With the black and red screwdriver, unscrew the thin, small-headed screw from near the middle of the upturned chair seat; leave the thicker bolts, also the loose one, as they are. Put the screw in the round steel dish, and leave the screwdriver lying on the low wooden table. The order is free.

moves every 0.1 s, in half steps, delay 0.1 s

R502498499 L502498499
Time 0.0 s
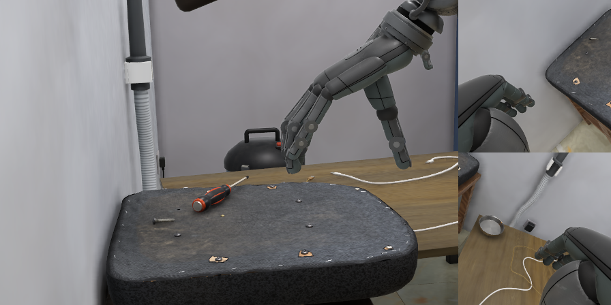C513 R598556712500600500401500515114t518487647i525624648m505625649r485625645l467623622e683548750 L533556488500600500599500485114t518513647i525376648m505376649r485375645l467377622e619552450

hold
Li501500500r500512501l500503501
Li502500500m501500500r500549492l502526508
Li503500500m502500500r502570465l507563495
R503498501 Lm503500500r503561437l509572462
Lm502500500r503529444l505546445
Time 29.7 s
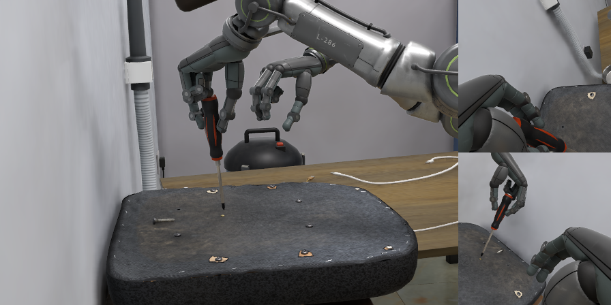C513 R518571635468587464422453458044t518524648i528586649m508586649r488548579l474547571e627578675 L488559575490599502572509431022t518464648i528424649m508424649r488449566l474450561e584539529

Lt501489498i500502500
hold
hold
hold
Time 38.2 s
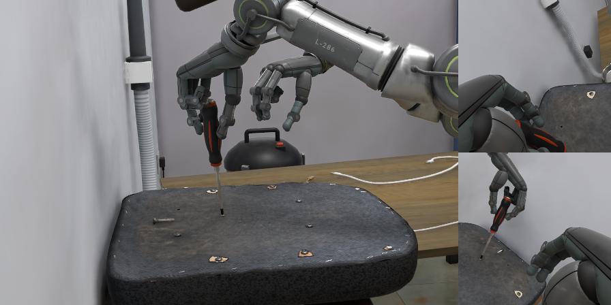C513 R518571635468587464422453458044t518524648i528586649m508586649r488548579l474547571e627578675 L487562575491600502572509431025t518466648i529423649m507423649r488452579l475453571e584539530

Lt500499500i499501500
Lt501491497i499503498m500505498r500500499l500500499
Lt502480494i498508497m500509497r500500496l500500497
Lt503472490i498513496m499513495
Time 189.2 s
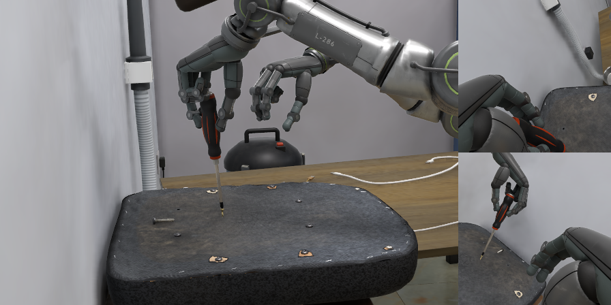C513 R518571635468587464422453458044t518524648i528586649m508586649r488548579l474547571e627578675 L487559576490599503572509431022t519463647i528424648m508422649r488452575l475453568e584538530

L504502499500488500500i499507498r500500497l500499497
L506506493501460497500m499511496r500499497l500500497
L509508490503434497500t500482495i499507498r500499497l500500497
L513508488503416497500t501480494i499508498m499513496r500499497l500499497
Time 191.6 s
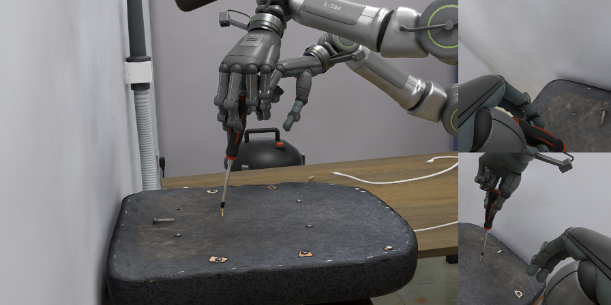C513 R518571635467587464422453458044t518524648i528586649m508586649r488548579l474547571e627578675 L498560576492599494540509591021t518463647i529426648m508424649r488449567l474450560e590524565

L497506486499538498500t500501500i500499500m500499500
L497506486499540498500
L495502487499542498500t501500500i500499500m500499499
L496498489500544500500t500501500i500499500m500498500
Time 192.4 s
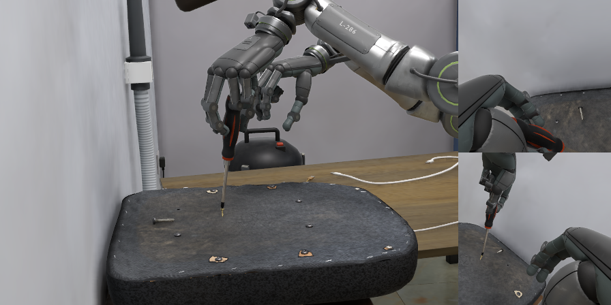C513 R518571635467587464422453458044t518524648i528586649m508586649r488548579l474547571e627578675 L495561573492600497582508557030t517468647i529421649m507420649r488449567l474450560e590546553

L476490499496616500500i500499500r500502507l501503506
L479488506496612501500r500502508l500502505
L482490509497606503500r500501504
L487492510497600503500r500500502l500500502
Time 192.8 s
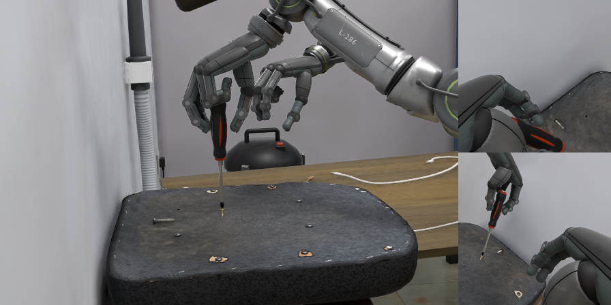C513 R518571635467587464422453458044t518524648i528586649m508586649r488548579l474547571e627578675 L490560573492600498599508491033t517469647i529419649m507419649r488452573l474453565e588548539

L489494511499596503500r500500502l501500502
L493494509499580503500
L496494506501550504500r500500502l501500502
Lr500500502l500500502
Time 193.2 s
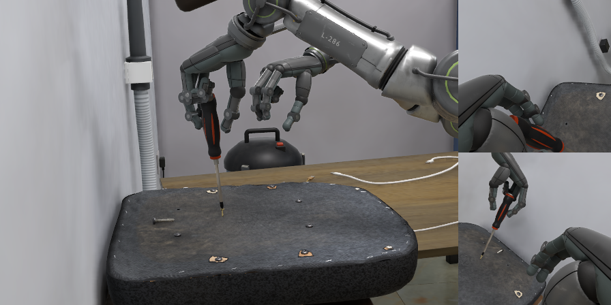C513 R518571635467587464422453458044t518524648i528586649m508586649r488548579l474547571e627578675 L488559575491600500578507438033t517470647i529419649m507419649r488452576l474453567e584540531

L503498501503506501500r500500502
L504498499l500500502
hold
Lt501499500i499501500m500502500r500500501l501501501
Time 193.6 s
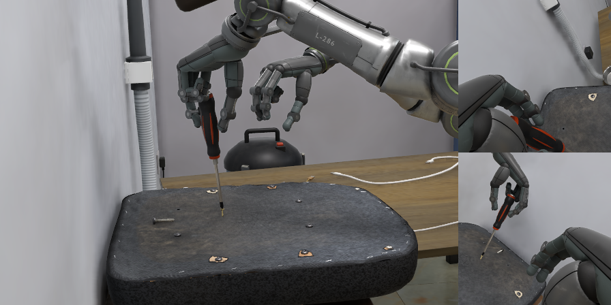C513 R518571635467587464422453458044t518524648i528586649m508586649r488548579l474547571e627578675 L487559576490599502572509431033t517470647i529419649m507419649r488452578l474453569e584538530

Lt501495500i499505500m500506500
Lt501492500i499508500m500509500
Lt500491501i500509501m500505500
Lt500503501i500503501m500499500
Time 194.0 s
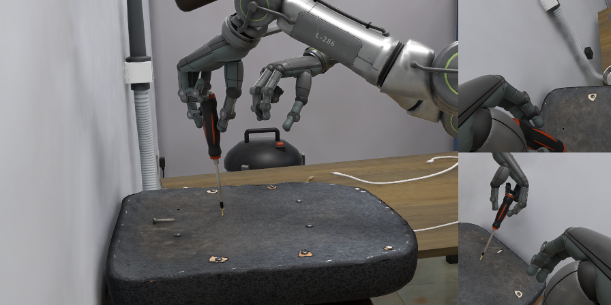C513 R518571635468587464422453458044t518524648i528586649m508586649r488548579l474547571e627578675 L487559576490599502572509431025t518466648i528423649m507423649r488452579l475454571e584538530

Lt500499499m500503499
Lt501488496i499504498m500508497r500500498l500499499
Lt502477493i499509497m500512496r500500496l501500497
Lt502473491i498511496m499514495
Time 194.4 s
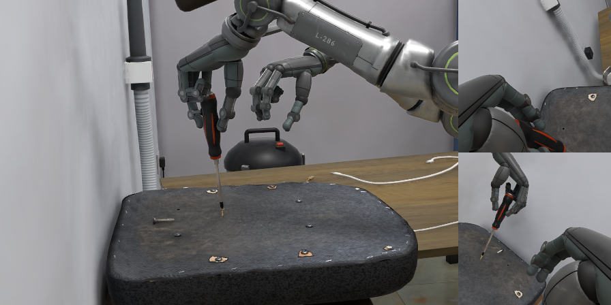C513 R518571635467587464422453458044t518524648i528586649m508586649r488548579l474547571e627578675 L487559576490599502572509431022t518466648i528427649m507425649r488452578l475454570e584538530

L503500501r500500496l501499497
L504504499500488500500t502474491i498511496m499515494r500500497l501499497
L507506495501460497500t501480494i499509497m500512495r500500497
L511508489503434497500t501481494i499508497r500499497l500500497
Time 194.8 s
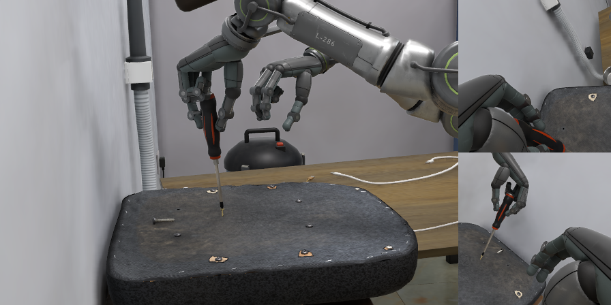C513 R518571635467587464422453458044t518524648i528586649m508586649r488548579l474547571e627578675 L487559576490599502573509432019t518463647i528428649m507425649r488452574l475453566e584538530

L513508490504416499500t502478493i499509497r500499497l500500497
L517510489504404499500t504475492i498510497m499514495r500499497
L520508490506396498500t505474491r500499497l500499498
L524508490506390498500i498509497r500499497l500499498
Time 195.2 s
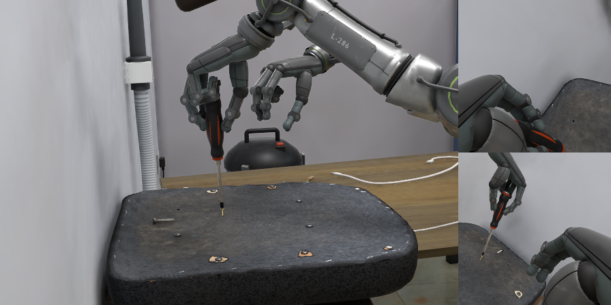C513 R518571635467587464422453458044t518524648i528586649m508586649r488548579l474547571e627578675 L489559574491600501595509470019t516464647i528429648m507425649r489451570l475452563e587547534

L527510493504384500500t506474491m500514494
L530508501503382501500
L533508506503382501500r499499498l500499499
L527508508501400502500
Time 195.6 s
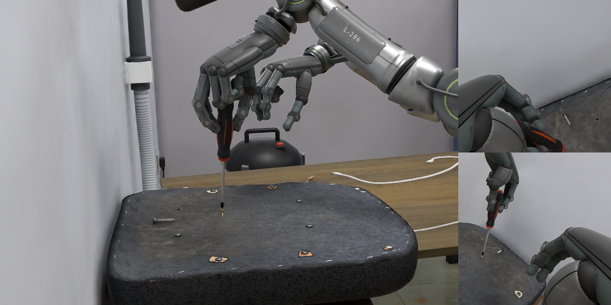C513 R518571635467587464422453458044t518524648i528586649m508586649r488548579l474547571e627578675 L493560573491600500593508536019t516464647i528429648m508425649r489450568l475451561e590549547

L521508509499424503500
L515508509498444501500
L512508508499454498500
L510508509499456498500
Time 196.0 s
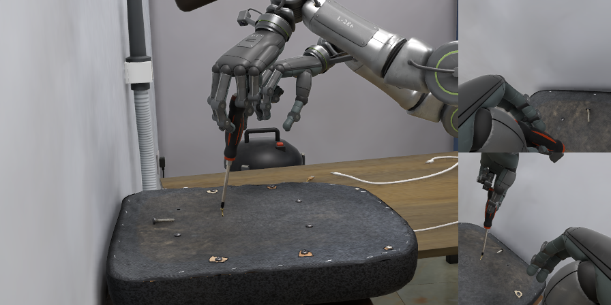C513 R518571635467587464422453458044t518524648i528586649m508586649r488548579l474547571e627578675 L496560574490599497563509577019t516464647i528429648m508425649r488450567l474450560e590540558

L512508508499456498500
L510508504499466498500t507474491r500499499
hold
hold
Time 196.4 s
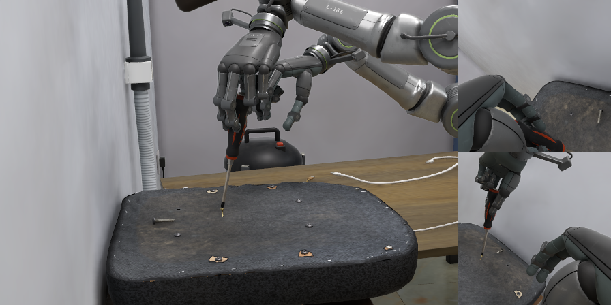C513 R518571635467587464422453458044t518524648i528586649m508586649r488548579l474547571e627578675 L498560576491599495543509590019t516464647i528429648m508425649r488449567l474450560e590526564

hold
hold
L502506495499514498500t506476492m499513495
L501506491499528498500t503489497i499504499m499506498
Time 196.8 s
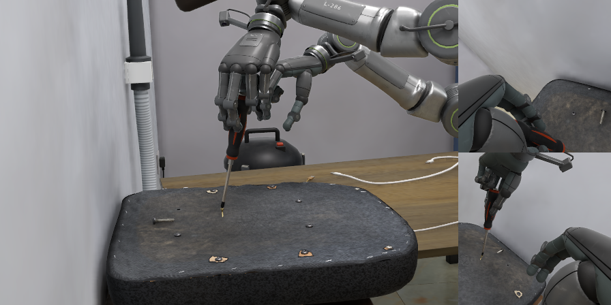C513 R518571635467587464422453458044t518524648i528586649m508586649r488548579l474547571e627578675 L498560576492599494540508591019t517464647i528429648m508425649r488449567l474450560e589524565

L498506486499538498500t500501500i500499500m500501500
L496506484499540498500m500499500
L497506486497542499500
L496504489497544499500t499500500i500499500m500499500
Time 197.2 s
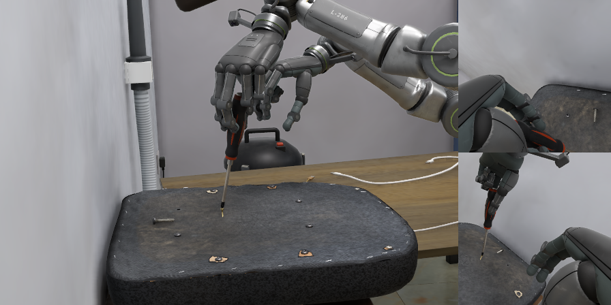C513 R518571635467587464422453458044t518524648i528586649m508586649r488548579l474547571e627578675 L497560575491600496557509582022t517466648i528428649m508424649r488449566l474450560e590536560

L489502489497562497500t499501500i500498500m500498500
L480498489497586497500t499505500i500493500m500494500r500501502l500501502
L475494491496606495500t500506500i499492500m500494500r500501504
L474490493495616498500t500504500m500496500r500501504l500501505
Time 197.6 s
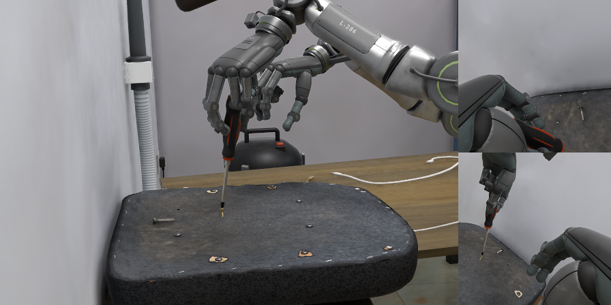C513 R518571635467587464422453458044t518524648i528586649m508586649r488548579l474547571e627578675 L495561573492600497582509557027t517468648i529424649m508421649r488449567l474451561e590546553

L476488499494618500500t501501500i500497500m500499500r500502507l501503505
L478488505494614502500m500501500r500501505l501502506
L481490507497608503500i500501500r500500504l501501505
L487492510499600503500t500499500r500500502
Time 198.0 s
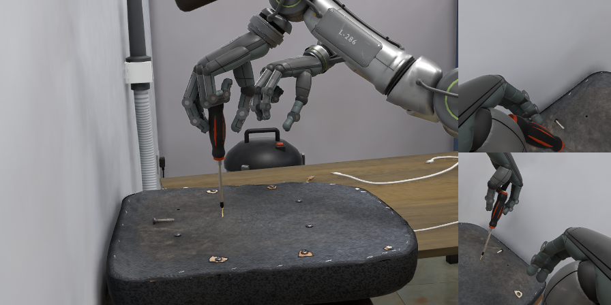C513 R518571635467587464422453458044t518524648i528586649m508586649r488548579l474547571e627578675 L490560573492600498599508491036t518471648i528418649m508417649r488451574l474454567e588548539

L491492510500596504500r500500502l501500502
L493494509500580504500r500500502
L496492506501552504500r500500502l500500501
Ll500500501
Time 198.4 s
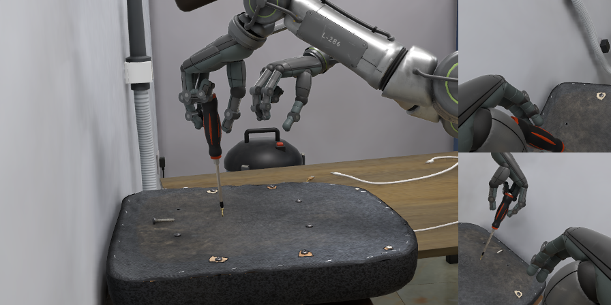C513 R518571635467587464422453458044t518524648i528586649m508586649r488548579l474547571e627578675 L488559575491600501578508438034t518470648i528419649m508418649r488451576l475454570e584540531

Lr500501501
Lr500501501
hold
Lt500498500i500502500m500503500
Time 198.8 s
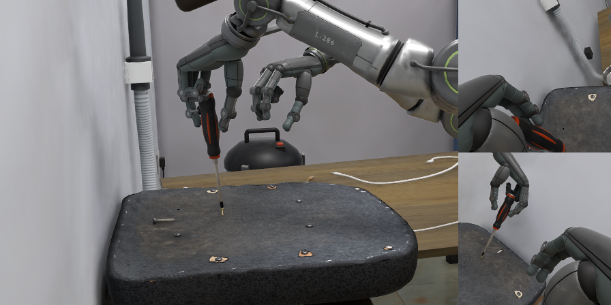C513 R518571635467587464422453458044t518524648i528586649m508586649r488548579l474547571e627578675 L487559576490599503572509431034t518470648i528419649m508418649r488452578l474454571e584538530

Lt500494500i500505500m500507500
Lt500491500i500508500m500510500
Lt500491500m500506499
Lt500502500m500501499
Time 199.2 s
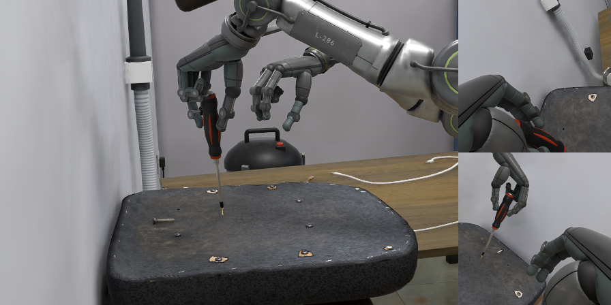C513 R518571635468587464422453458044t518524648i528586649m508586649r488548579l474547571e627578675 L487559576490599503572509431023t518465648i528424649m508424650r488452578l474454571e584538530

Lt500497499i500501500m500504499
Lt501486496i499505498m499509497r500500498l500499498
Lt503475492i499509497m499513495r500500496l501500497
L504500500t503472490i498511496m499514494l501499497
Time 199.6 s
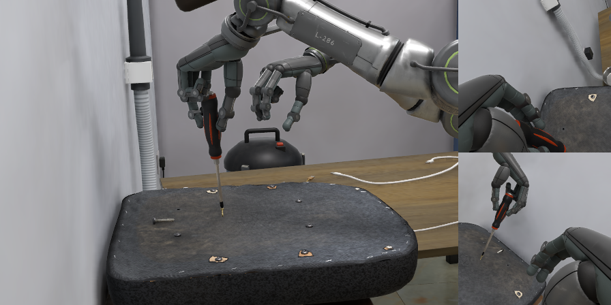C513 R518571635468587464422453458044t518524648i528586649m508586649r488548579l474547571e627578675 L487559576490599503572509431021t518465648i528426649m508425650r488452577l474453570e584538530

L504502500m499515494r500500496l501499497
L506504498500488500500t500480494i499508498m500513495r500500497l501499497
L507506495501460497500t500483495i499507498m500512495r500500497l501499497
L510508492503434497500t500481494i499508498m500513495r500499497l500500497
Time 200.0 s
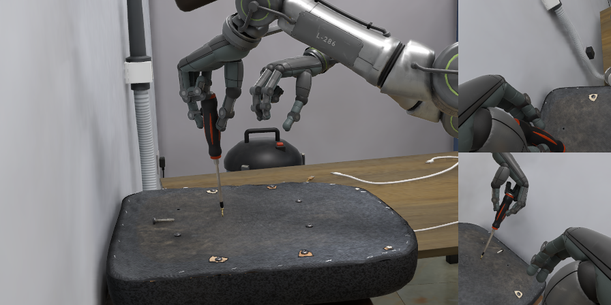C513 R518571635467587464422453458044t518524648i528586649m508586649r488548579l474547571e627578675 L487559575490599502574509434019t519463647i528427649m507425650r488452573l475452566e584538530

L513510490503416497500t501477492i498509497m499514494r500499497l500500497
L517510489504404499500t503474491i498509497m499515494r500499497l500500497
L519510488504396499500r500499497
L524510490506388500500l500499498
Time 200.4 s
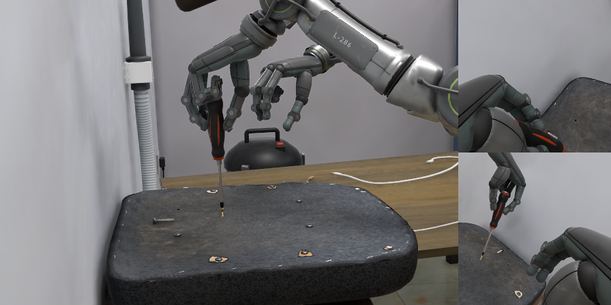C513 R518571635467587464422453458044t518524648i528586649m508586649r488548579l474547571e627578675 L489559574491600500597509477019t517463648i528428648m507425649r489451569l475452562e587547534

L528510495506384500500r499499498
L530510501504382500500
L531510507503382501500
L528510510501400502500r500498499l500499499
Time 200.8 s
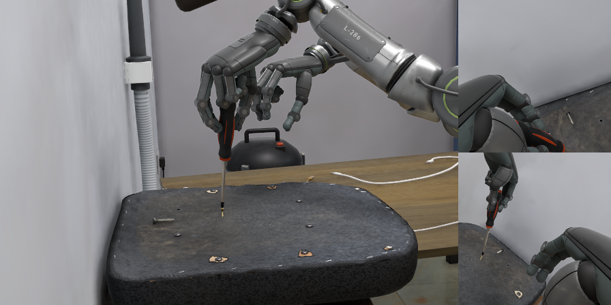C513 R518571635467587464422453458044t518524648i528586649m508586649r488548579l474547571e627578675 L494560573491600499589508544019t517463648i528428648m507425649r488450568l474451561e590549547

L522508511500424500500
L515508509500444500500
L512508508499454498500
L512508508499456498500
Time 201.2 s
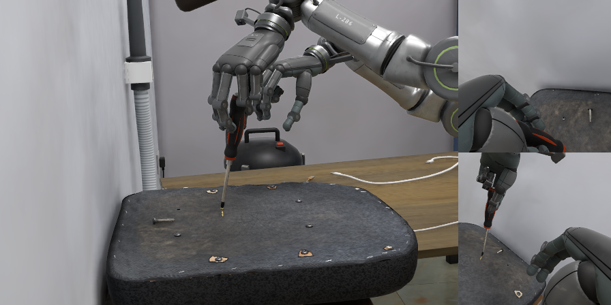C513 R518571635467587464422453458044t518524648i528586649m508586649r488548579l474547571e627578675 L497560574490599497561509579019t517463648i528428648m507425649r488448567l474450560e590539558

L513508510499458498500
L511508506499466498500
hold
hold
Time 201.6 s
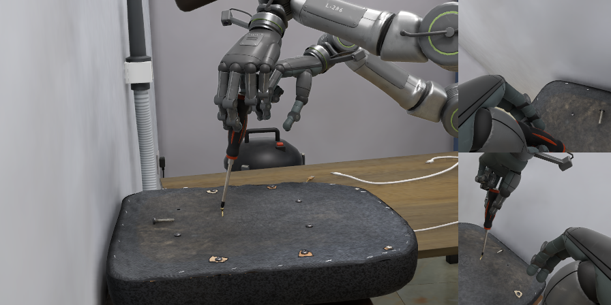C513 R518571635467587464422453458044t518524648i528586649m508586649r488548579l474547571e627578675 L498560576491599494541509591019t517463648i528428648m507425649r488448567l474450560e590526564

hold
L505508496
hold
hold
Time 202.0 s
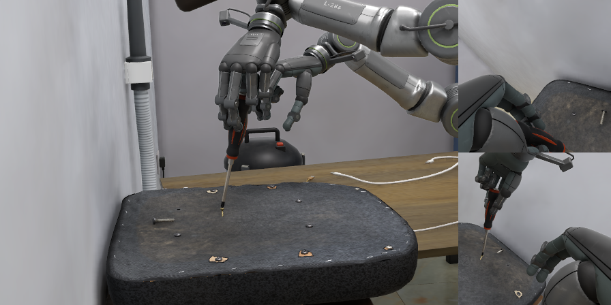C513 R518571635467587464422453458044t518524648i528586649m508586649r488548579l474547571e627578675 L498560576491599494540509591019t517463648i528428648m507425649r488448567l474450560e590524565

L503508492499514498500t503477492i499508497m499514494
L500508489499528498500t501489497i499504499m500506498
L499508487499538498500t500501500i499500500m501500500
L497506486499540498500i500499500m500499500
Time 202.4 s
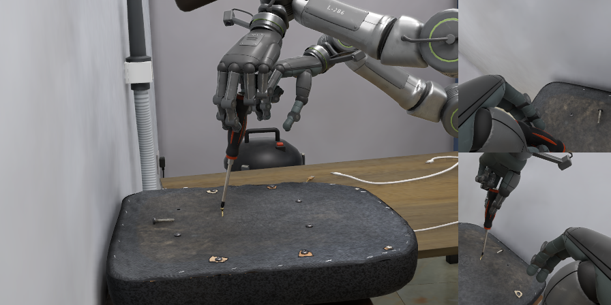C513 R518571635467587464422453458044t518524648i528586649m508586649r488548579l474547571e627578675 L497560576491599495549509587020t518464648i528428648m507425650r488448567l474450560e590529563

L497506486499542498500t500501500
L495504487499544498500i500499500m500499500
L488502487499562496500t500502500i500499500m500498500
L480498489496586495500t499506500i500494500m500493500r500501502l500501502
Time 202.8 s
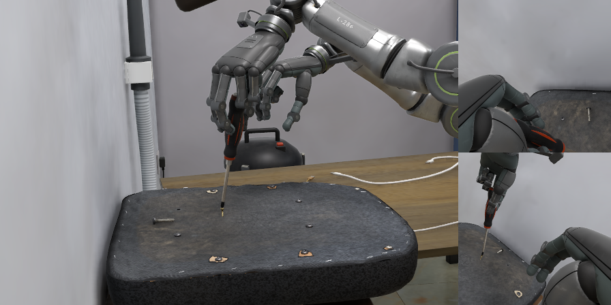C513 R518571635468587464422453458044t518524648i528586649m508586649r488548579l474547571e627578675 L496560574491600496569509572024t518466648i528425649m508423650r488448567l474450560e590541557

L475494491494606496500t500506500i500493500m500495499l501503503
L474490495495616498500t500504500r500503507l500501505
L477488501494618500500t501500500r500501504l501502504
L478488505496614501500m500501500r500502508l501501506
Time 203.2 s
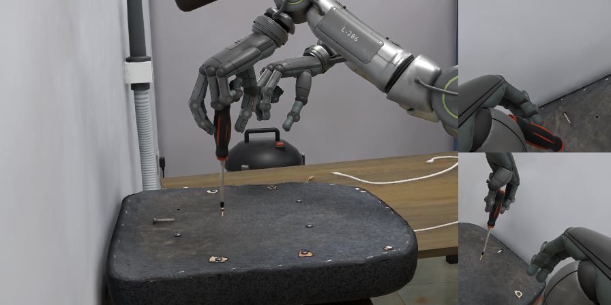C513 R518571635467587464422453458044t518524648i528586649m508586649r488548579l474547571e627578675 L492560573493600498598507518036t518471648i528418649m508418649r488451571l474452564e590548546

L481490507497608503500r500501506l500500504
L487492510499600503500r500502504l500499503
L489492511500596504500r500500502l500500502
L493492509500580504500
